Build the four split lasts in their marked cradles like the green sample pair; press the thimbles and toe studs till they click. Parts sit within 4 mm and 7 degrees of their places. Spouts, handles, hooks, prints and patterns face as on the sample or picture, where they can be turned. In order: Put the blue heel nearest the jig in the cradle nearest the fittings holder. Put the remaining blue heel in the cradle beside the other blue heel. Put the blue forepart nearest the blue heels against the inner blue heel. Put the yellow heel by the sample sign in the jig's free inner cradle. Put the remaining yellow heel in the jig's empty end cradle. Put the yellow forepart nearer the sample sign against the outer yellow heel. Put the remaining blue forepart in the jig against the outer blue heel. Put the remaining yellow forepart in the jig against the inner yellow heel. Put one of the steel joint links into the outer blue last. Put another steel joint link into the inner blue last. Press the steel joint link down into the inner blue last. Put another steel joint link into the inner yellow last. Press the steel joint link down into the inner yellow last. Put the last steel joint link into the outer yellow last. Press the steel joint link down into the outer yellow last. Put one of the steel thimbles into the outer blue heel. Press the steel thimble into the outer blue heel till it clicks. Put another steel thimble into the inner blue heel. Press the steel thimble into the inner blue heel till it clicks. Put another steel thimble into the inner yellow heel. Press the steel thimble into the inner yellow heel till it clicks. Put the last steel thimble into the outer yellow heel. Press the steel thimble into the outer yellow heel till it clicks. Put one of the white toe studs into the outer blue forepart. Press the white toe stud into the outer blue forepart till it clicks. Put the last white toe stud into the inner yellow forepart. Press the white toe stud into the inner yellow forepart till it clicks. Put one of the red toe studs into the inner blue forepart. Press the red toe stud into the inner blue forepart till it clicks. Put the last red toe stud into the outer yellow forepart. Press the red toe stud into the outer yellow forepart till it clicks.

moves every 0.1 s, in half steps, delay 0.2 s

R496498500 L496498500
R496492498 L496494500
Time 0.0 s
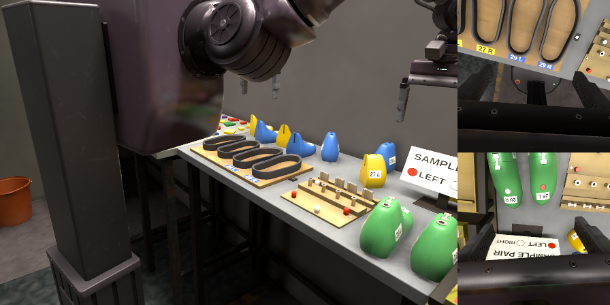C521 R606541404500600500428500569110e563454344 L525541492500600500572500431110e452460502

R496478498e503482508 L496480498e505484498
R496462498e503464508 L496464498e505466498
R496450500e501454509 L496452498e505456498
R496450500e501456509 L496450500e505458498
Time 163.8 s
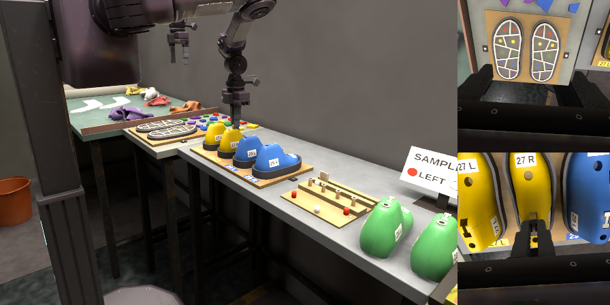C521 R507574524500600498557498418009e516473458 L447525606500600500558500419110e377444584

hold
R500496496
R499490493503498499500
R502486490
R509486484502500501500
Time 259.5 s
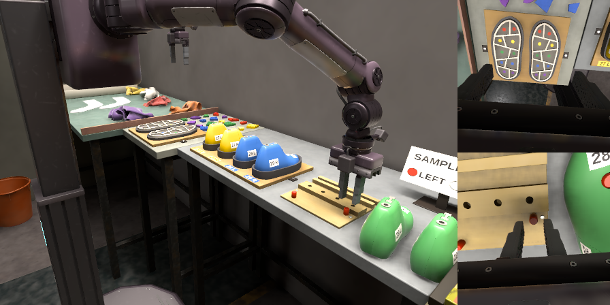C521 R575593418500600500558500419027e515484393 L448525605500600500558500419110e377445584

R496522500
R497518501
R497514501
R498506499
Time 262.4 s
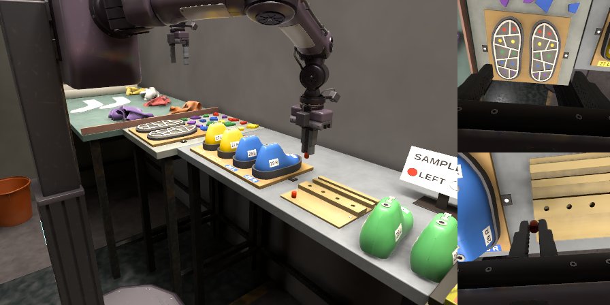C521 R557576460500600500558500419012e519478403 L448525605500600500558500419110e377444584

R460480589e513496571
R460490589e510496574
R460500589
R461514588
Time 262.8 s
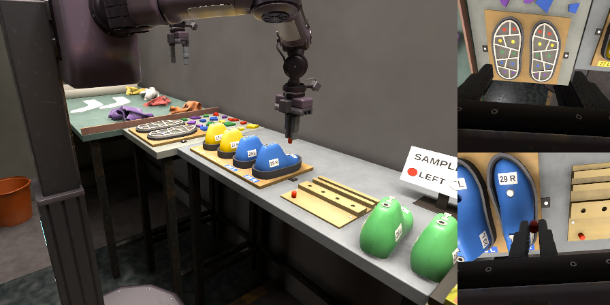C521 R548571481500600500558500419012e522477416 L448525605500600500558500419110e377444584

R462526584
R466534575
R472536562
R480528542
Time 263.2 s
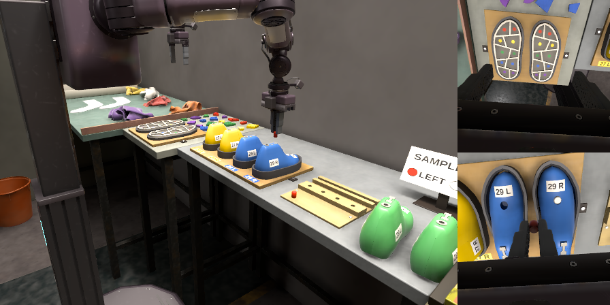C521 R540574500500600499558500419012e523479433 L448525606500600500558500418110e377445584

R488516523
R494506508
hold
hold
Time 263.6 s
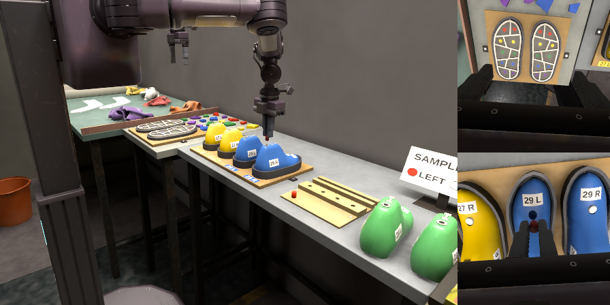C521 R536580511500600500558500419012e521483444 L447525606500600500558500418110e377445584

hold
hold
hold
R500500496
R501500492
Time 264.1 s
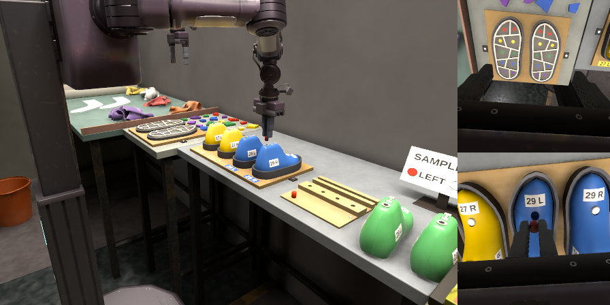C521 R536581511500600500558500419012e521483444 L447525606500600500558500419110e377445584

hold
hold
hold
hold
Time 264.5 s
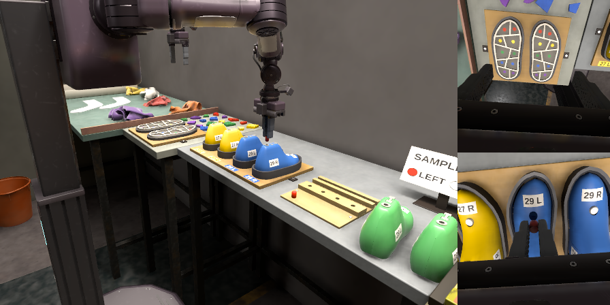C521 R536581511500600500558500419012e521483443 L447525606500600500558500419110e377445584

R498502499
R499504497
R499508497
R501508498
R501508498
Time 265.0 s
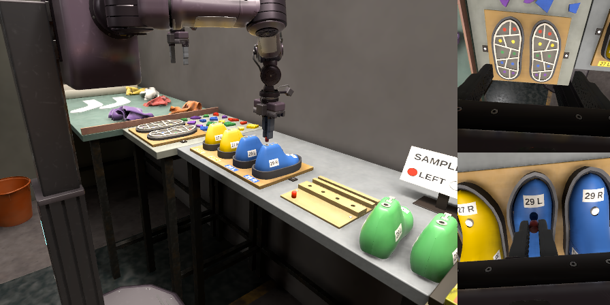C521 R536582511500600500558500419012e521484444 L447525606500600500558500419110e377445584

R501508498
R499510497
R499510497
R499508497
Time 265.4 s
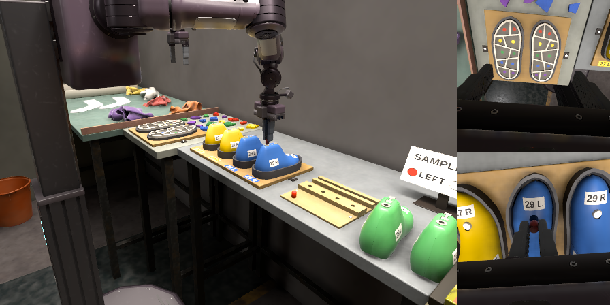C521 R536584511500600500558500419012e521485444 L447525606500600500558500419110e377445584

R499508497
R499510497
R499510497
R499508497
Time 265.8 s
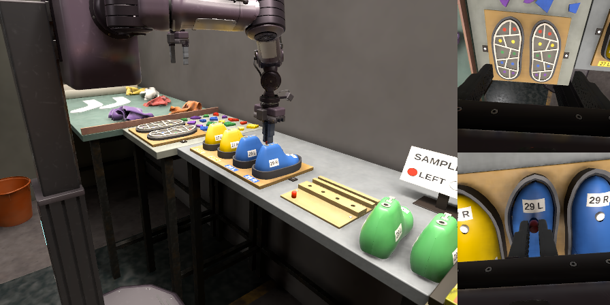C521 R536586511500600500558500419012e521486445 L447525606500600500558500419110e377445584

R500506496
hold
hold
hold
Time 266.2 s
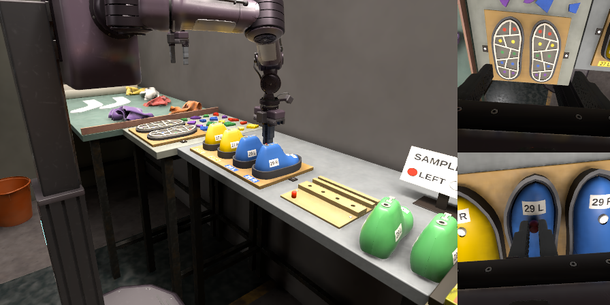C521 R536588511500600500558500419012e521487445 L447525606500600500558500419110e377445584

R499498497500500500510
hold
hold
hold
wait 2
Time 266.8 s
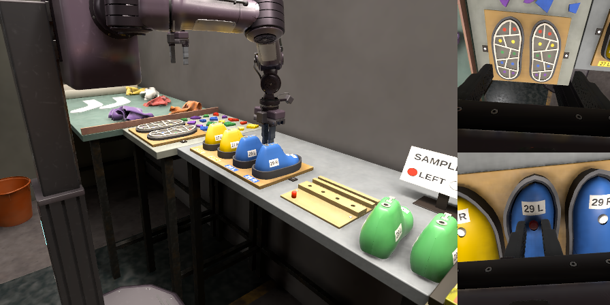C521 R536588511500600500558500419022e521487445 L447525606500600500558500419110e377445584

hold
R499490497
R500480496
R502482494504500495500
R506492492509500489500
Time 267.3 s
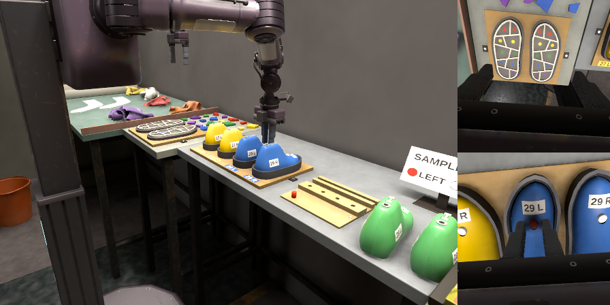C521 R536587511500600500558500419022e521487445 L448525606500600500558500419110e377445584

R509498489511500485500
R510498487511500483500
R509498489511500485500
R508500491510500487500
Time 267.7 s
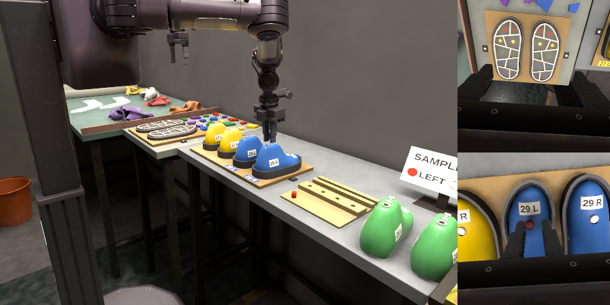C521 R538585510509599506558500419022e522485440 L447525606500600500558500419110e377445584

R507510494508500492500
R502522496503500497500
R499526497e498506514
R499524497e498506514
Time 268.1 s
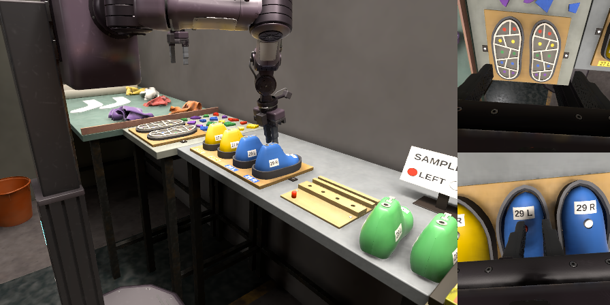C521 R540587508517598512558500419022e523486433 L447525606500600500558500419110e377445584

R499520497
R499526497
R500528496
R500528496
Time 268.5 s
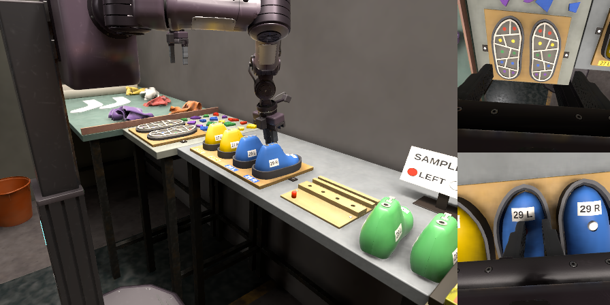C521 R540590509517598513558501419022e523487434 L447525605500600500558500418110e377445584

hold
hold
R500516496
R498502495498502499500
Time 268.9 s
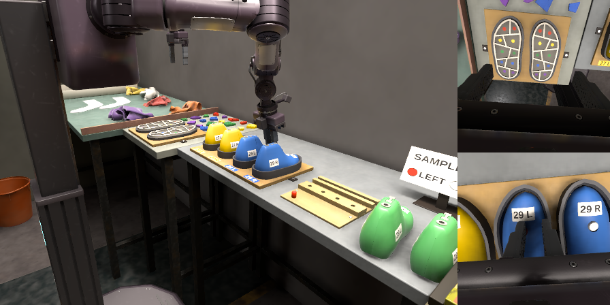C521 R540590509516598513558501419022e523487434 L447525605500600500558500418110e378445584

R500480489498508499500
R500456478499514502500
R500434459502526505500
R500428439503540508504
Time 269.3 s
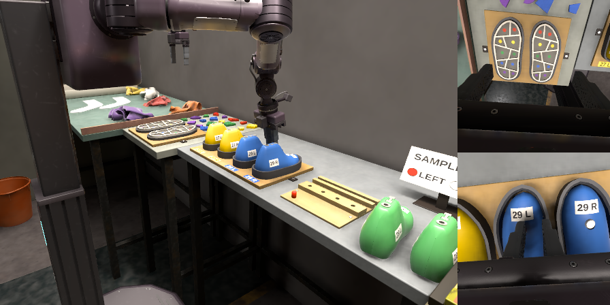C521 R540587508516598512555501417022e523486433 L448526606500600500558500419110e377445584

R503434421504554510500
R509448413506564511500
R510474404503570512500
R511496398503576514500e482502429
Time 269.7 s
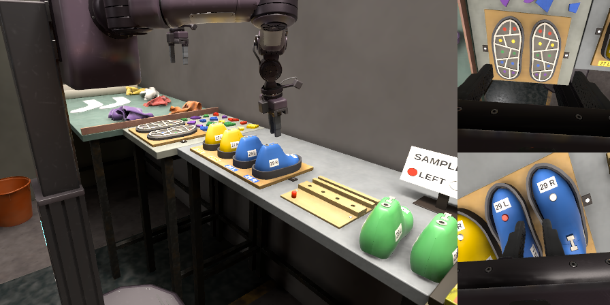C521 R541573494514599510524506403026e523481420 L447525605500600500558500419110e376445584

R509512397503578514500e478506430
R506520398502576512500e479512437
R505530400500572511500e478514445
R506540403500570511500
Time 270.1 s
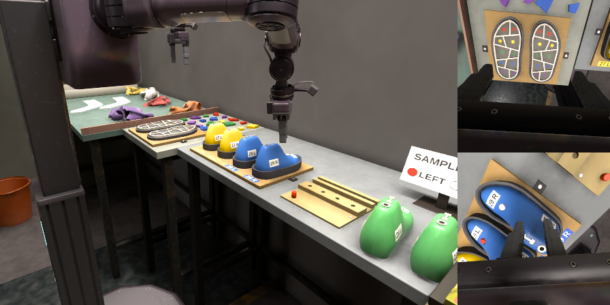C521 R543573472508599506467508406026e519481402 L448525606500600500558500419110e377444584

R507548407499568508500
R507552412497566507500
R505552422497560507500
R505548432498550506500
